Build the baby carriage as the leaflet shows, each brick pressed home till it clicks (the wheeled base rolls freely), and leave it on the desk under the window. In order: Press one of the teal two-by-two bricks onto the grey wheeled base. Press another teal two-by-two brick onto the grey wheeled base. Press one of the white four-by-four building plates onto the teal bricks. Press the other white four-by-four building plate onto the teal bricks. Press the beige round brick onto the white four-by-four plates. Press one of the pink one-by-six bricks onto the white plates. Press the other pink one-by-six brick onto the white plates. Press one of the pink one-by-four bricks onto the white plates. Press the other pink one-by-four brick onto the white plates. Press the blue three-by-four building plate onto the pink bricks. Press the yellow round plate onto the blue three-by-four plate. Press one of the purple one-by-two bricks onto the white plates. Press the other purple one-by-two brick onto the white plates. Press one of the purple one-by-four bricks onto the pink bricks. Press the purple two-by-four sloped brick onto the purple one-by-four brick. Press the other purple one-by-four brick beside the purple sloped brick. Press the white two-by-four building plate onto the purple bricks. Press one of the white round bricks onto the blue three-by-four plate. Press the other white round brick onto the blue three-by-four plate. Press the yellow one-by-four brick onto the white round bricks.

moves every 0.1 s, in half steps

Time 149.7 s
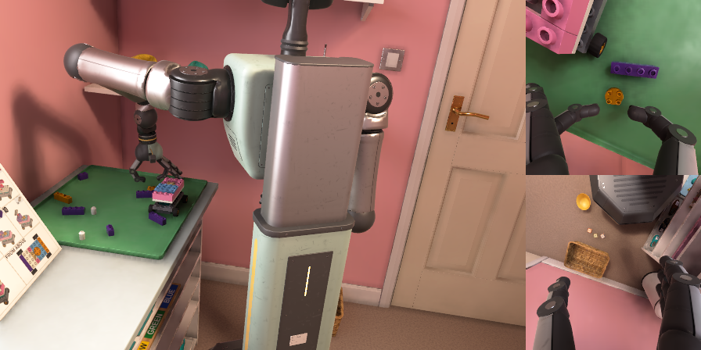C523 R534679610500600501406500467126t500425645i523574647m500574647r477574647e582652539 L416672612507600502405507470036t500528629i523400632m500474630r477398629e387561552

L506518500
L503530500
L503538500501498501500
L501528499
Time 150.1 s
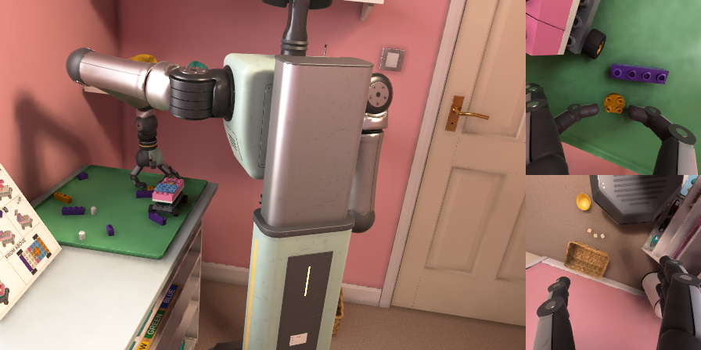C523 R534679610500600501406500467126t500425645i523574647m500574647r477574647e582652539 L417678612506600502405507470036t500528629i523400632m500474630r477398629e388565554

L501514499
hold
hold
Lt500499500i500497497m500501500
Lt500496500m500505500
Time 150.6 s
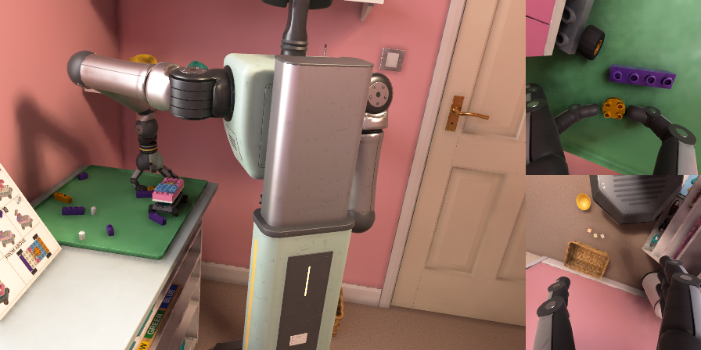C523 R534679610500600501406500467126t500425645i523574647m500574647r477574647e582652539 L417680612506600502405506470036t500528629i523400632m500474630r477398629e388566554

hold
Lt500496500
Lt500497500m500505500
Lt500497500
Lt500500499i500497497m500504498
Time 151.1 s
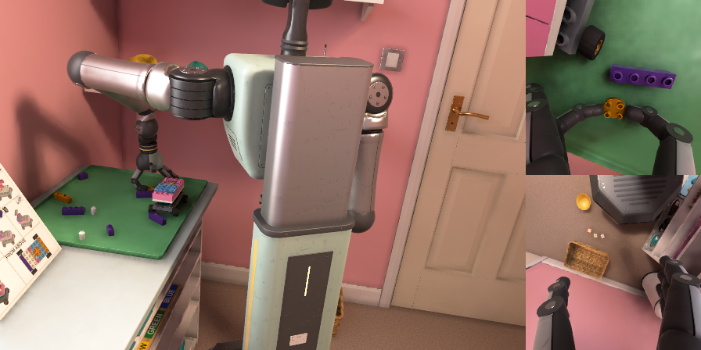C523 R534679610500600501406500467126t500425645i523574647m500574647r477574647e582652539 L417680612506600502405506470027t500524629i523401632m500479631r477398629e388566554

Lt500499499i500498498m500504498r500503503
Lt500497499i500499499m500506498r500504504
Lt500497499i500499499m500505499r500505504
Lr500502501
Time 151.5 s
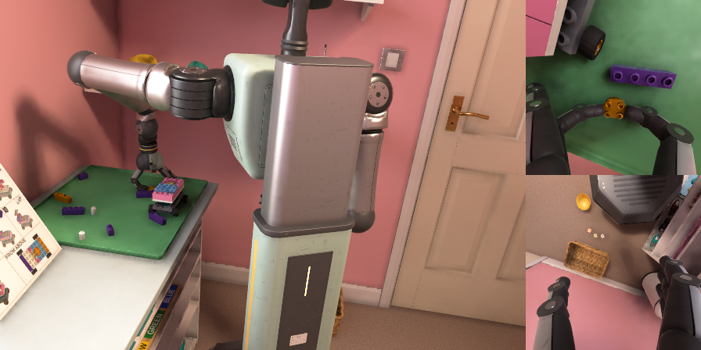C523 R534679610500600501406500467126t500425645i523574647m500574647r477574647e582652539 L417680612506600502405507470026t500524629i523403634m500480630r477402633e388566554

hold
L501498499i500498498r500501501
L501488499r500502502
L501472499
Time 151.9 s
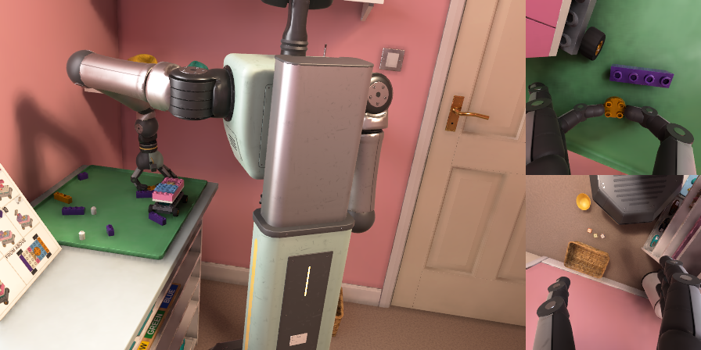C523 R534679610500600501406500467126t500425645i523574647m500574647r477574647e582652539 L417678612506600502405506470025t500524629i523405636m500481630r477403634e388566554

L501446499t500496499m500506498
L504424493500502500500t500495498i500497497r500502501
L515412481500508500500i500497498m500508497r500502501e492452476
L525412463500514500500t500494497m500509496r500503502
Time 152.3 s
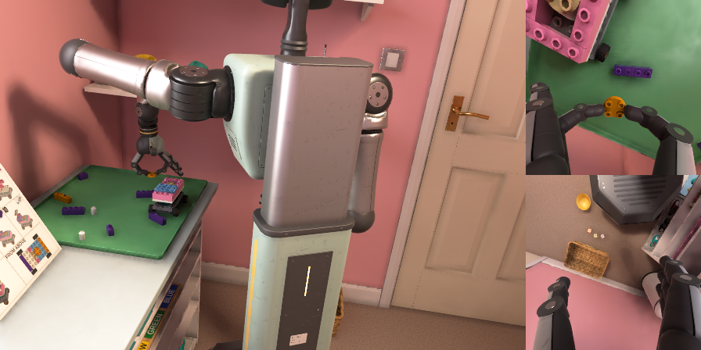C523 R534679610500600501406500467126t500425645i523574647m500574647r477574647e582652539 L419662609506600502404507474025t500523629i523406636m500481631r477406636e386558549

L535424446500520500500i500498498m500510496r500503502
L542438430500526500500t500493497i500499499m500511495r500503502
L547460421497530500500t500492497r500503502
L552480418497530500500i500499499m500512494r500503502e490488469
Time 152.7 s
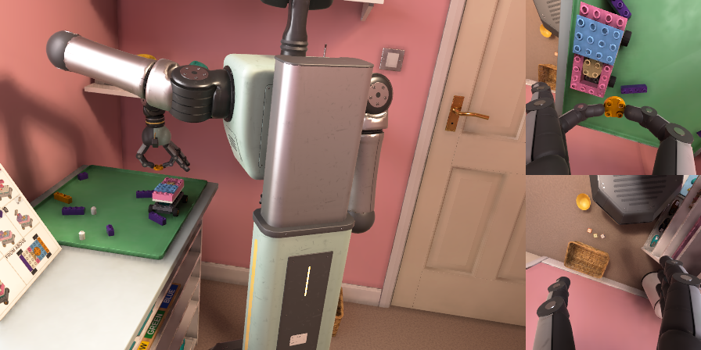C523 R534679610500600501406500467126t500425645i523574647m500574647r477574647e582652539 L428651594506600501400507493025t500523629i523407637m500481631r477409638e383553539

L551502419500530500500t500491496i500499499m500513494r500504503e493498475
L548518425500528500500i500499499m500514493r500504503
L537526444499520499500t500490495i500499499m500515492r500505503
L522526463499514499500i500499499m500516492
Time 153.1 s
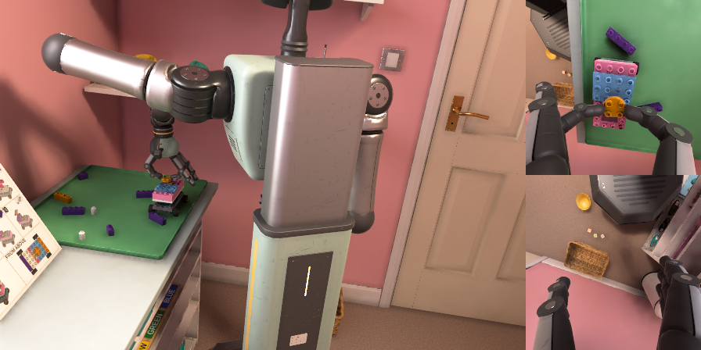C523 R534679610500600501406500467126t500425645i523574647m500574647r477574647e581652539 L436655580507600500401507511025t500523629i523410640m500481631r477413641e381554535

L510516482t500489495i500499499r500503502
Lt500489494m500517491r500504502
Lt500488494i500498499m500518490r500505502
Lm500518491r500504502
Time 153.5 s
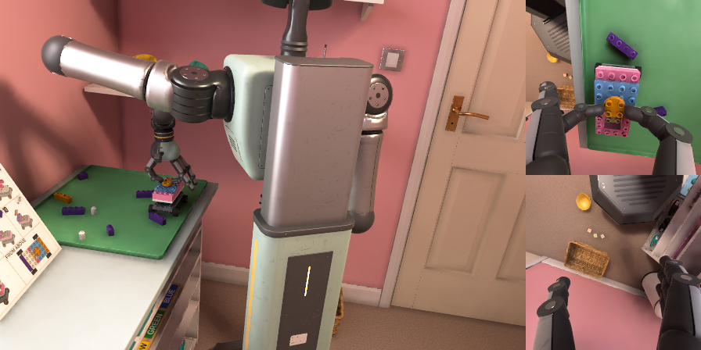C523 R533679610500600501406500467126t500425645i523574647m500574647r477574647e581652539 L437656578507600499401507513025t500523629i523413641m500481631r477419643e381555535

L503498500499500501500t500489494i500498499m500517491r500504502
L503500500499498507500
L503500500499498510500
L503502497499498507500r500502501
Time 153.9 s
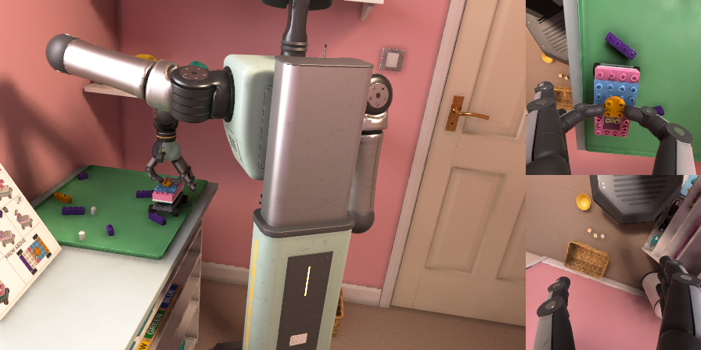C523 R534679610500600501406500467126t500425645i523574647m500574647r477574647e582652539 L437657579502600499401503512025t500523629i523411640m500481631r477421645e382554539

L503502497t500489495
L503504497m500516492
L501506499
L501508499
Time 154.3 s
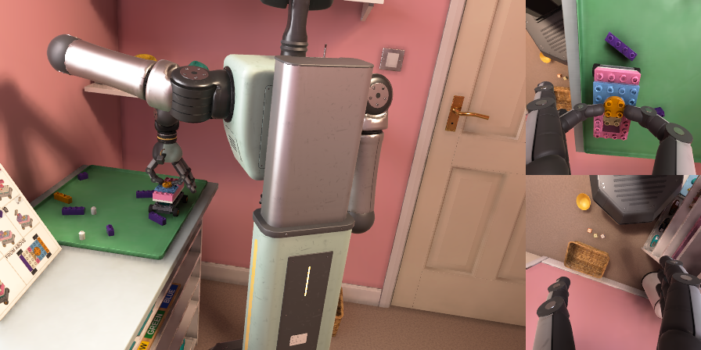C523 R534679610500600501406500467126t500425645i523574647m500574647r477574647e582652539 L437658578502600499401502511025t500523629i523411640m500481631r477422645e383555540

L501512499
L501514499
L501514499
Lt500489495m500518491
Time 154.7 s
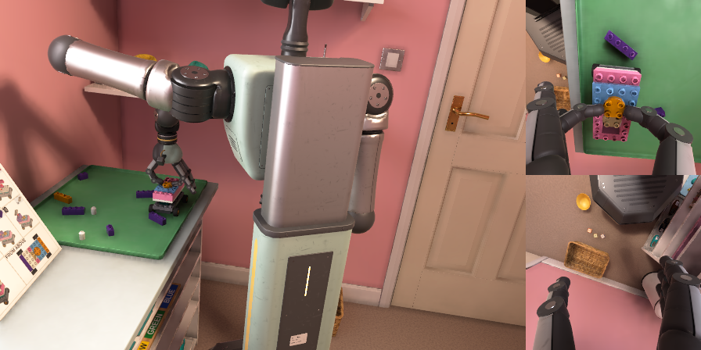C523 R534679610500600501406500467126t500425645i523574647m500574647r477574647e582652539 L437659579502600499401502511025t500523629i523411640m500480630r477422645e383555540

Lt500488495m500520490
Lt500487494m500521489
hold
L501510496t500490496m500517492
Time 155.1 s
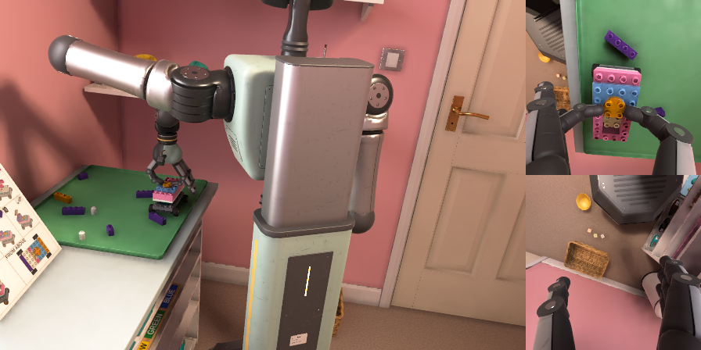C523 R534679610500600501406500467126t500425645i523574647m500574647r477574647e581652539 L437659579501600499401502511025t500523628i523411640m500480630r477422645e383556541

L501504496t500496499m500506498
L501498496t500501500m500500501
Lm500499500
L501498499t500502500
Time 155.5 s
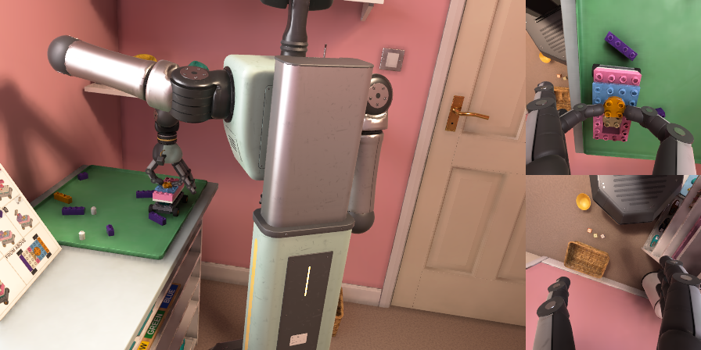C523 R534679610500600501406500467126t500425645i523574647m500574647r477574647e581653539 L437658578502600499401502511026t500524629i523411640m500480631r477422645e383556540

Lm500498500
L500496497t500503500m500497500
L494488489500496500500t500502500i500494496m500497500r500490495
L485478475500490497500t500501500i500493495m500497500r500486492
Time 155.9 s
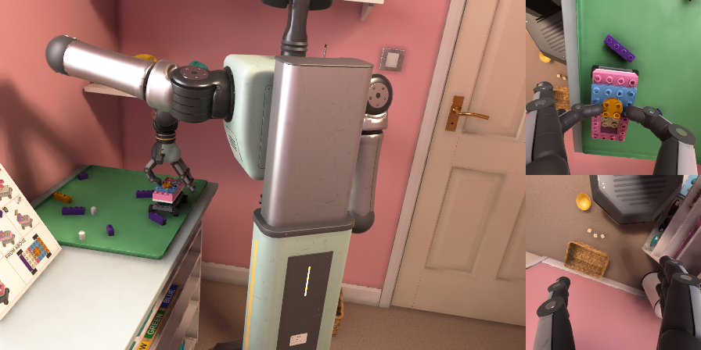C523 R534679610500600500406500467126t500425645i523574647m500574647r477574647e582652539 L436657577502600498400502509031t500526628i523409639m500477631r477418643e382555538

L469480456500482497500r500483489
L456490439500474497500t500497500i500490491m500502500r500482487e477512396
L450496431501472496500t500496500i500492493m500504499r500488491e482522374
L447498428501470496500t500498500m500501500r500492494
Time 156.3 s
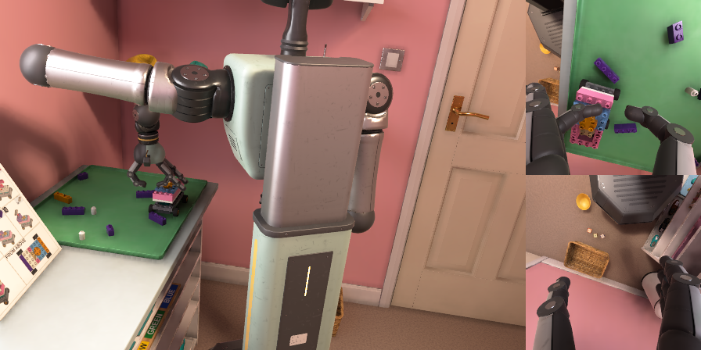C523 R533679610500600501406500467126t500425645i523574647m500574647r477574647e582652539 L426655564506600500401506490027t500524628i523402633m500479630r477399631e377558516

L449500428501470496500t500499500m500502499r500498498
L449504428501470496500t500496498i500499499m500507497r500503502
L450518431501470496500t500501500i500497497m500501500r500500499
L450536431501470499500t500498499i500498498m500504499r500501501e539536382
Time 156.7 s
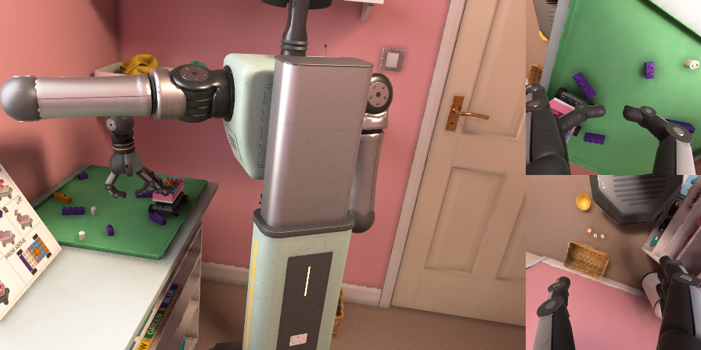C523 R534679610500600501406500467126t500425645i523574647m500574647r477574647e582652539 L414658549510599503406510468022t500522628i523402633m500482629r477400631e381569484

L453554436501472499500t500501501i500496496m500497502r500497498e537506407
L456560441501476499500i500497498e534492429
L465550455501482499500
L479534470501488499500i500496496
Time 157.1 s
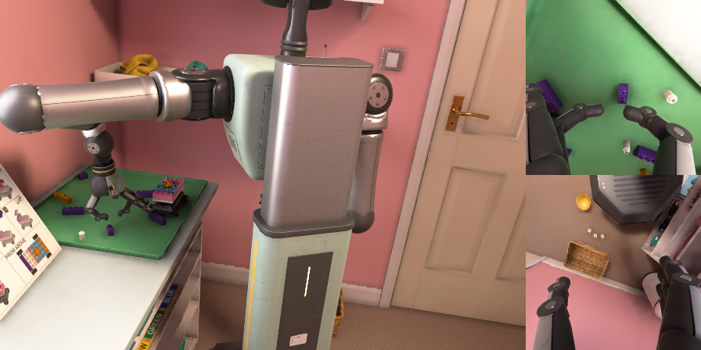C523 R534679610500600501406500467126t500425645i523574647m500574647r477574647e581652539 L405669538511599505413512453025t500522629i523400632m500480630r477397629e389570468

L491518484m500499500
L500504494501498501500
hold
hold
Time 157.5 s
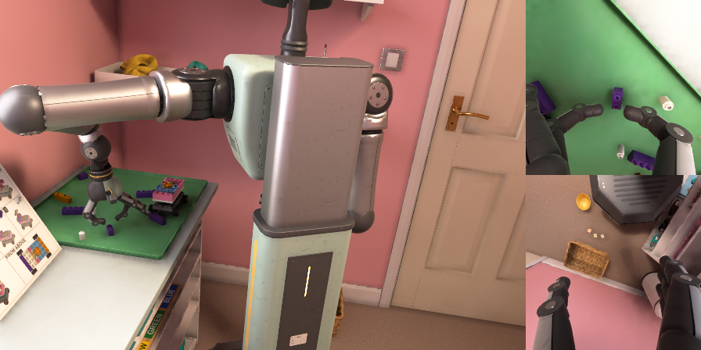C523 R534679610500600501406500467126t500425645i523574647m500574647r477574647e581652539 L404671536510599506413512452026t500523629i523398629m500479631r477397629e390570465

L500508500
L499518499
L501526499
L503528500t500498500m500502500
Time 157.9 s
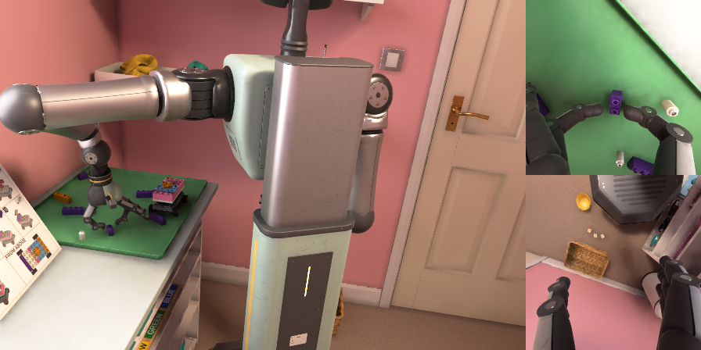C523 R533679610500600501406500467126t500425645i523574647m500574647r477574647e581652539 L404676536510599506413512452026t500523629i523398629m500479631r477397629e389570467

L501522499t500495500m500505500
L501512499
Lt500496500m500505500
Lt500497500m500505500
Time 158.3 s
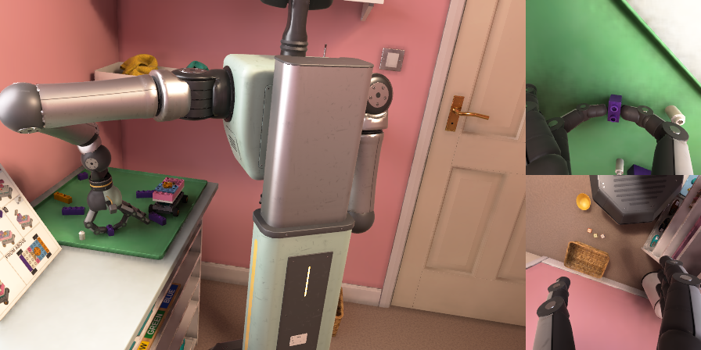C523 R533679610500600501406500467126t500425645i523574647m500574647r477574647e581652539 L404678536510599506413512452016t500518629i523398629m500484631r477397629e388570469

Lt500497500m500505500
Lt500497500m500505500
Lt500499499m500504498
L503496500t500493496i500503503m500513492r500503502
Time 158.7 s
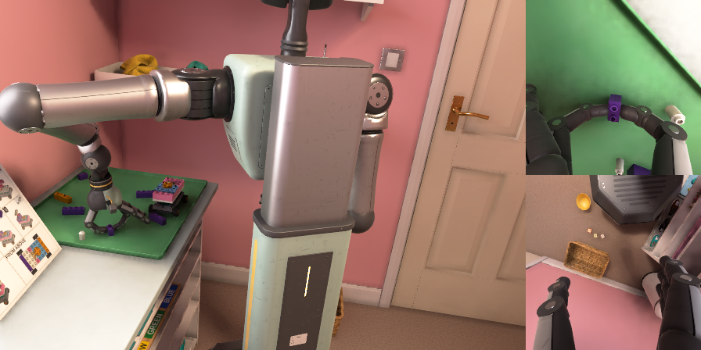C523 R534679610500600501406500467126t500425645i523574647m500574647r477574647e581652539 L404678536510599506413512452012t500517629i523398629m500487631r477397629e388570468

L503486503t500488492i500505505m500521485r500506505
L505472507500502500500t500486491i500506505m500522484r500506505
L514448520500508500500t500484491i500506505m500523485r500506505
L523428537500514500500i500506505r500506505
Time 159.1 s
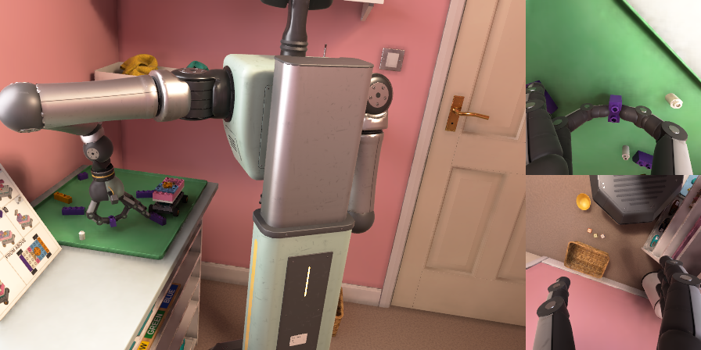C523 R533679610500600501406500467126t500425645i523574647m500574647r477574647e581652539 L406670539511599506411512455010t500516629i523404635m500488630r477404635e388569468

L530422551499518501500i500507505r500507505
L533426559497520500500t500485490r500507505
L535434566499522499500i500506504m500524484
L539444573500524500500i500506504r500505503
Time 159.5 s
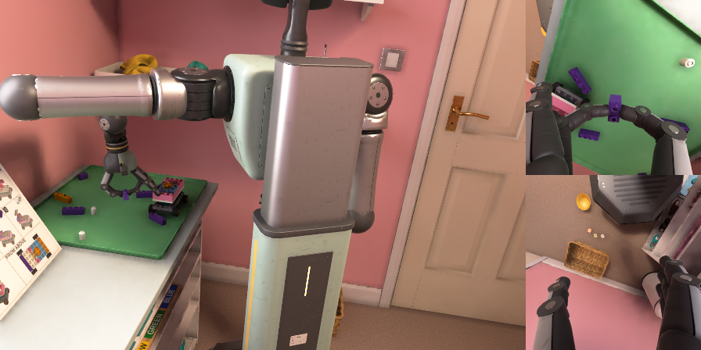C523 R533679610500600501406500467126t500425645i523574647m500574647r477574647e581652539 L413655553511599504405512470010t500516629i523411640m500488630r477411640e382568482

L544462580500526500500
L546478584500528500500e477480622
L547490588500530500500r500502501e483476627
L547496588500530500500r500503501e496478628
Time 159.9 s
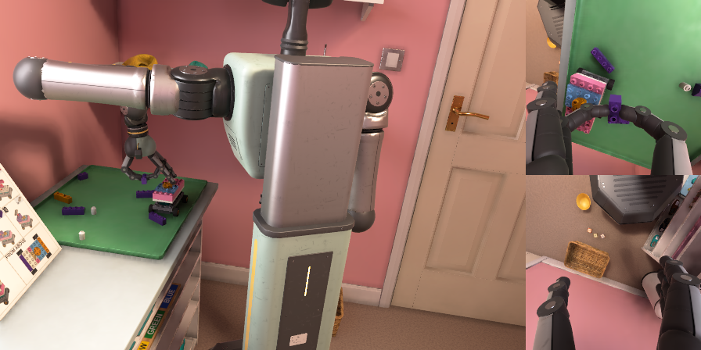C523 R533679610500600501406500467126t500425645i523574647m500574647r477574647e582651539 L423651572512599501401512491010t500516629i523415642m500488630r477415642e377564508

L549498587500530500500e505478623
L546498584501528499500i500499499r500503501e518470615
L539508570501522499500r500504502
L530518554501518501500
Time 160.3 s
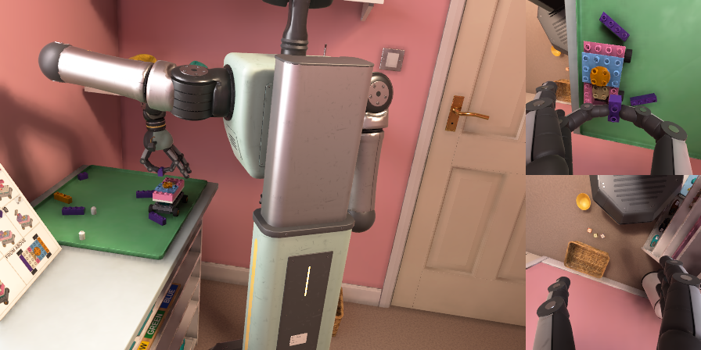C523 R534679610500600501406500467126t500425645i523574647m500574647r477574647e582651539 L432653589512599498401512510010t500516629i523415642m500488630r477419644e380559533

L518526527501510501500i500502501r500504502
L508526512501504499500
L501516501
Li500503501
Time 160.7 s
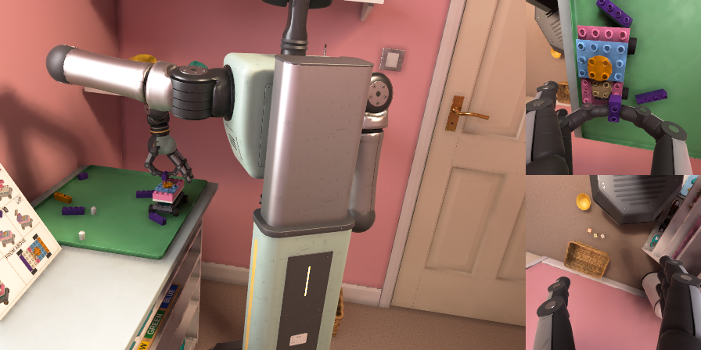C523 R533679610500600501406500467126t500425645i523574647m500574647r477574647e582651539 L433657592512599498402513513010t500516629i523416643m500488630r477422645e382561539

L503498497501500501500
hold
Li500503501
hold
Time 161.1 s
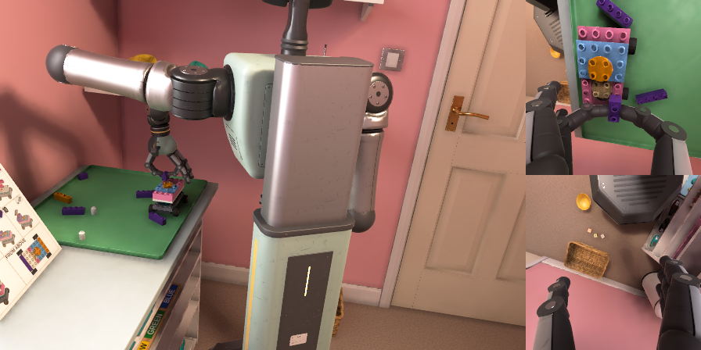C523 R534679610500600501406500467126t500425645i523574647m500574647r477574647e582651539 L433657592512599499402512513010t500516629i523420644m500488630r477422645e382561539

L501500499502500507500
L501502499503500511500
L503502497502500510500
L503502497
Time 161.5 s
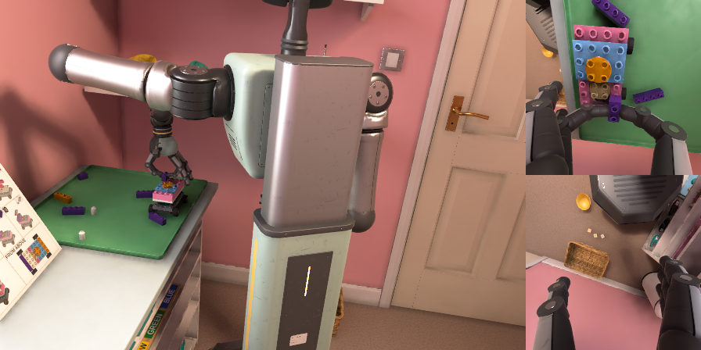C523 R534679610500600501406500467126t500425645i523574647m500574647r477574647e582651539 L433658591506600500401506514010t500516629i523421644m500488630r477422645e382561541

L501504499
L501506499
L501508499
L501510499
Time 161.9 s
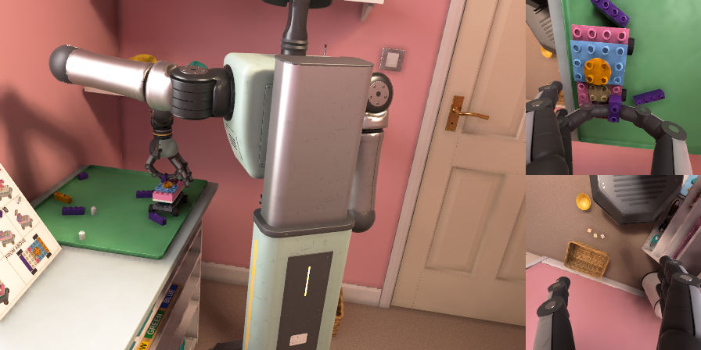C523 R534679610500600501406500467126t500425645i523574647m500574647r477574647e582651539 L433659591506600500401506513010t500516629i523421644m500488630r477422645e382561541

L501508499
L501506499
hold
hold
hold
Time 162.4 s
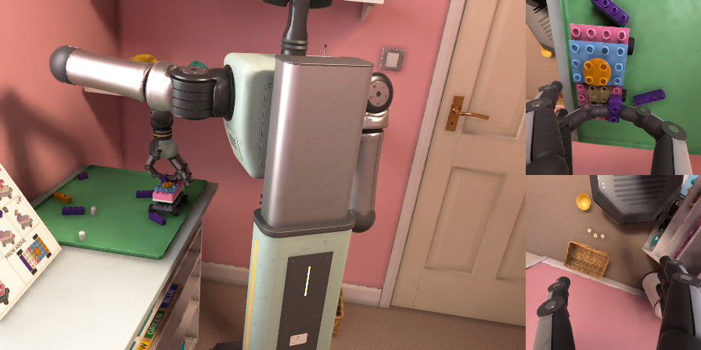C523 R534679610500600501406500467126t500425645i523574647m500574647r477574647e582651539 L433660592506600500401506514010t500516629i523421644m500488630r477422645e382562542

L503500497t500492495m500513493
L503498497t500500501m500501500
Lt500501500m500500501
Lm500499500
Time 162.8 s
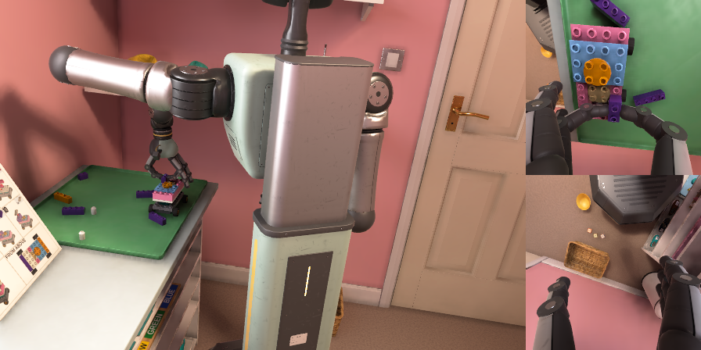C523 R534679610500600501406500467126t500425645i523574647m500574647r477574647e582651539 L433659591506600500401506513012t500517629i523421644m500487631r477422645e382562541

L501498499t500501500
L501496499t500501499m500499499
L499482501t500505500i500498499m500495500r500498499
L492466503503496500500t500506500i500488494m500493500r500487493
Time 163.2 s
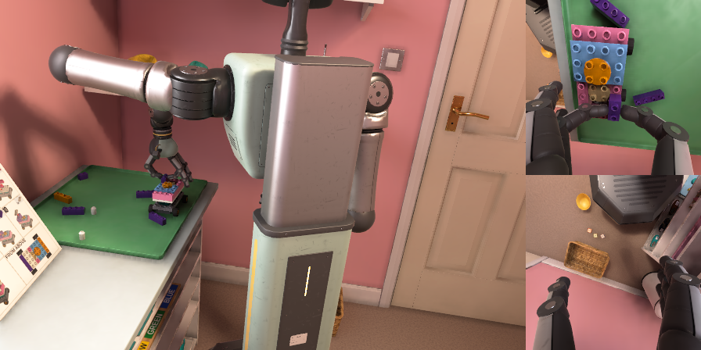C523 R533679610500600501406500467126t500425645i523574647m500574647r477574647e582651539 L433658591506600500401506514016t500519629i523421644m500485631r477422645e382561541

L471458511506488500500t500504500i500486492r500484490e494474473
L449458518506480500500t500499500i500486492m500498500r500483489e494466468
L429472528506474500500t500501500i500487491m500497500r500487491e493480466
L421488531507472501500t500505500i500490492m500495500e491498468
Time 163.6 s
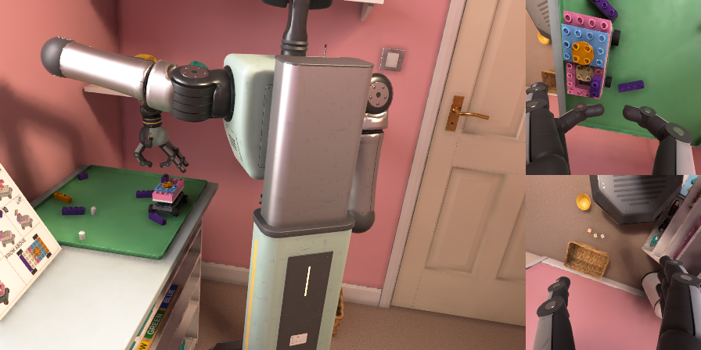C523 R534678610500600501406500467126t500425645i523574647m500574647r477574647e582652539 L422650596506600505400506500023t500521629i523404635m500480631r477404634e381556534

L421498531509470502500t500510502m500491500r500494495e491508471
L421498531509470502500t500508501i500496497e493504475
L421498531509470502500i500497498
L421498531509470502500i500496496
